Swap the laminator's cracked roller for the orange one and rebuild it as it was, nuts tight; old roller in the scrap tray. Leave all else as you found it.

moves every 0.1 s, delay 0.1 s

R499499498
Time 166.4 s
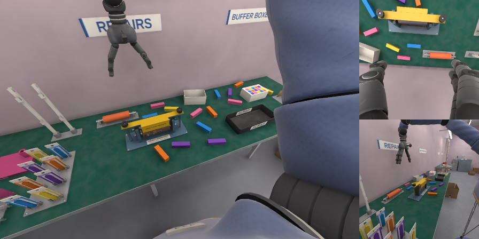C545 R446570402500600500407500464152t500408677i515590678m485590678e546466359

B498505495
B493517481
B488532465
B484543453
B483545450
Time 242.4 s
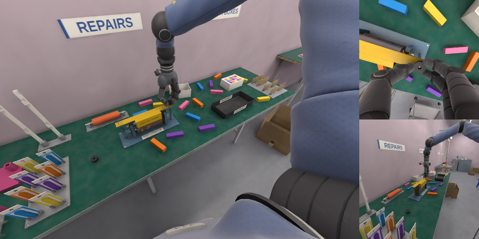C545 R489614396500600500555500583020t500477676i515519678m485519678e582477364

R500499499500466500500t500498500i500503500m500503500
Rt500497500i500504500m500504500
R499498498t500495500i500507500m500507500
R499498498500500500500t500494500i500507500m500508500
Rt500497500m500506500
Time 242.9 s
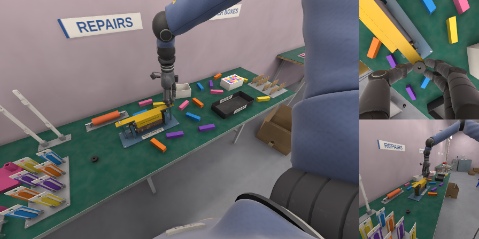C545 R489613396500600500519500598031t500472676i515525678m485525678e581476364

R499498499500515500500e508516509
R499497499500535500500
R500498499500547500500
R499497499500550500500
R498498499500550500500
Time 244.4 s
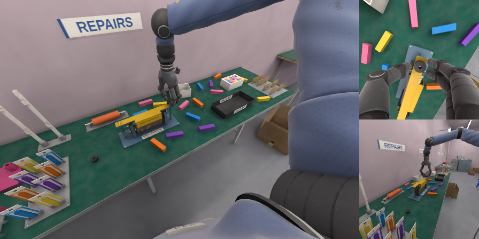C545 R489613397500600500558500419037t500469676i515529678m485529678e589493372

R500498499500547500500
R500498499500549500500e503509503
R501499499500550500500
R500499499500550500500e503511504
R500499499499550500500
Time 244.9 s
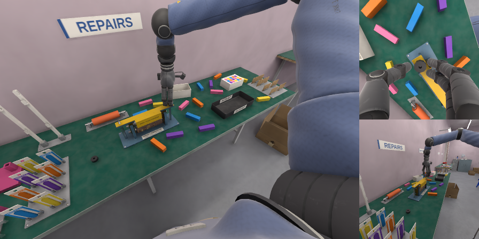C545 R489613397500600500474500403037t500469676i515529678m485529678e591497373

R500499498500550500500e503511504
R500500498500549500500t500501500i500498500m500499500
R500500498500548500500t500509500i500490500m500491500e503510504
R500500498500549500500t500511500i500489500m500489500
R500500498500543500500t500501500i500499500m500499500
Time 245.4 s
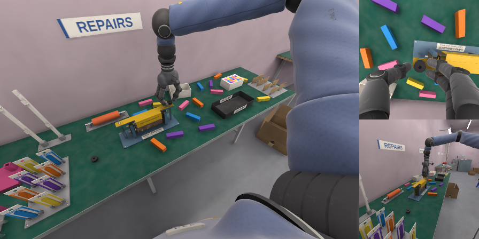C545 R490613397500600500408500460028t500474676i515524678m485525678e592501375

R500500498500525500500t500504498i500497498m500498499e502507502
Rt500512495i500491496m500493497
Rt500519492i500485494m500486495
R499498499i500486495m500488496
Rt500519493i500484495m500487496
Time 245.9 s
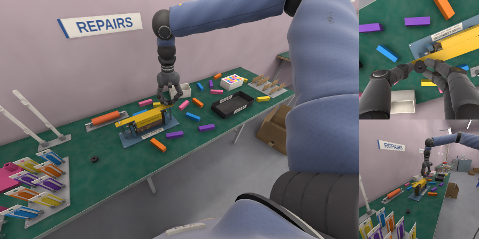C545 R490614396500600500400500490021t500478675i515522677m485520677e593503375

Rm500488496
R499498499500486500500
R499498499500467500500e499495498
R499498500500455500500
R498498499500451500500
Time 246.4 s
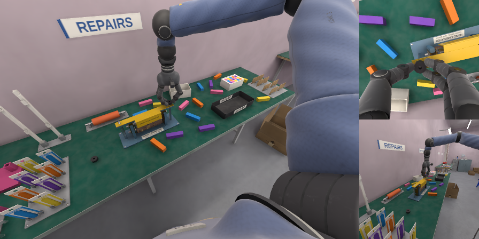C545 R490614396500600500408500460020t500478676i515521677m485520677e592501374

R498498499500451500500e497493498
R498498499501451500500
R498498499501451500500
R499498499501450500500e497492497
R499498498501450500500
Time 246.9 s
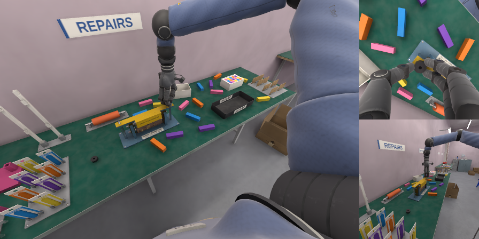C545 R489614397500600500473500404020t500478676i515521678m485520677e590496373

R499498498501449500500e496491497
R499498498500449500500
R499498498500449500500e496490496
R499498498500449500500
R499498498501449500500
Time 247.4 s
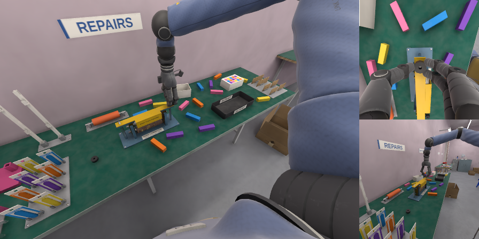C545 R489614396500600499561500421020t500478676i515521678m485520677e588491371

R499498498501449500500e497492497
R500498498501449500500
R500498498500449500500e496491496
R500498498500449500500
R500498498500448500500e495490495
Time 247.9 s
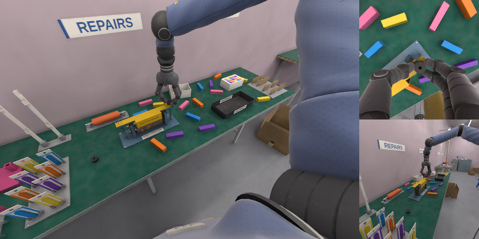C545 R489614396500600500600500501020t500478676i515521677m485520677e586485369

R500497498501448500500
R500496499501449500500
R500495499500449500500e495488494
R500495499500449500500e494486493
R500495499500459500500
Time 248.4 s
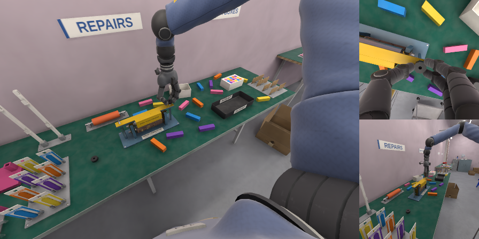C545 R489613396500600500559500581020t500478676i515521677m485520677e583478365

R500496499500478500500
hold
hold
R499491499e506506502
R499483499e511509503
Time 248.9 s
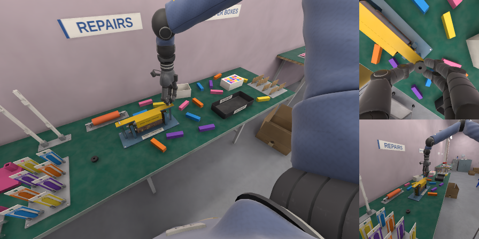C545 R489612396500600499533501594020t500478676i515521677m485520677e583477364

R499476497e510503500
R497474494500502500500
R491476487500505500500
R486484479500509499500
R479497469500514499500
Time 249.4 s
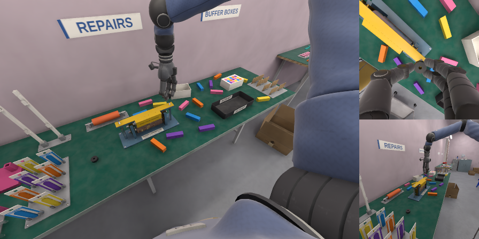C545 R487601393499600500538500593020t500478676i515521677m485520677e585475362

R473509460500518500500
R468517451500522500500e474508511
R464521444500525500500e466509512
R461522440499526500500e459511513
R461523440499526501500e457514514
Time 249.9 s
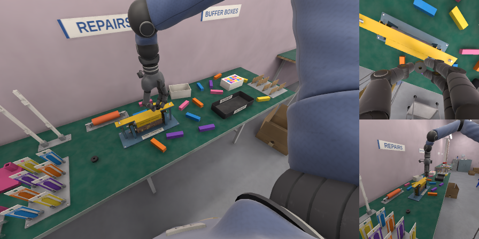C545 R471608369501600501569499572020t500478676i515521677m485520677e568478367

R462522442499526501500e453515512
R462523441499526501500e448517510
R463524442499526501500e445519508
R464525444499525501500e444521507
R469531453499521500500e446526507
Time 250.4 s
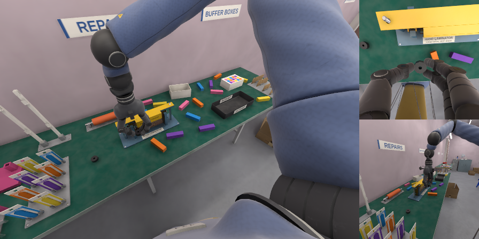C545 R452621339500600500595500532020t500478676i515521677m485520677e539485372

R476538463499517500500e452531508
R485541476500511501500e465534509
R492538487500506501500e477532509
R498531494e488526508
R499522497e493518506
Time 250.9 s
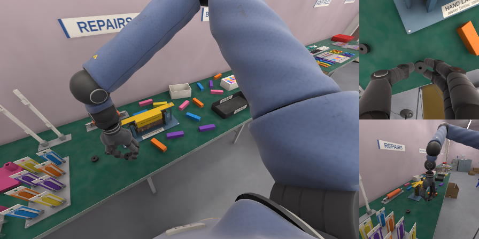C545 R443640325501600500599499511020t500478676i515521677m485520677e520500375

R500511498
hold
hold
hold
R499499500
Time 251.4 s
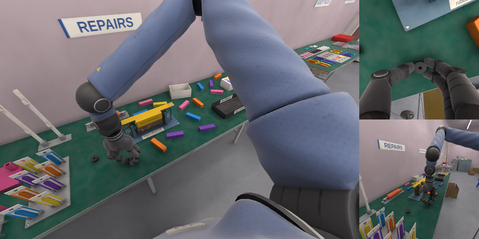C545 R443645325500600500599500511020t500478676i515521677m485520677e519502376

hold
hold
hold
hold
R499501499
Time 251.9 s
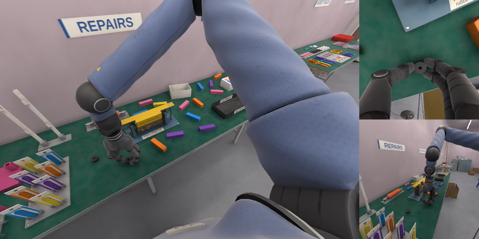C545 R443645325500600500599500511020t500478676i515521677m485520677e519502376

R498503499
R498504498
R499503499
R500502499
R500502499
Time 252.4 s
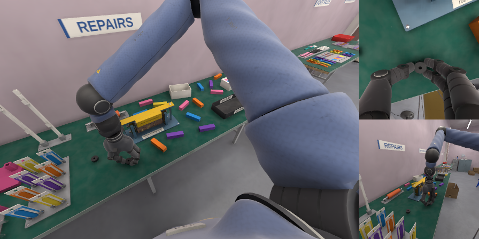C545 R442647325500600500599500511020t500478676i515521677m485520677e518504376

R500499499
hold
hold
hold
hold
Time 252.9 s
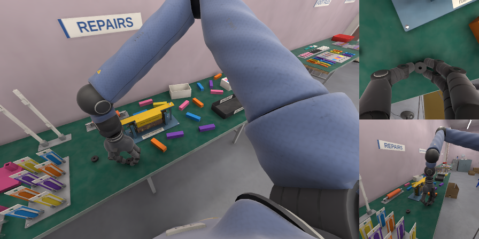C545 R442647325500600500599500511020t500478676i515521677m485520677e518504376

hold
hold
Rt500512496i500490497m500492498
Rt500503499i500498499m500498499
R499499499t500499500i500501500m500501500
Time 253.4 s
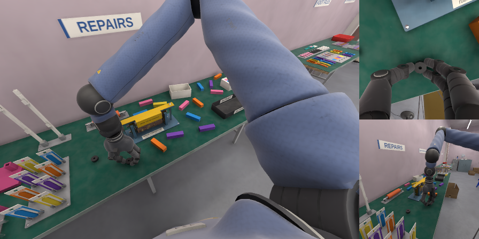C545 R442647325500600500599500511021t500478676i515521678m485520677e518504376

Rt500498500i500502500m500502500
Rt500497500i500503500m500503500
Rt500495500i500505500m500505500
Rt500495500i500505500m500506500
hold
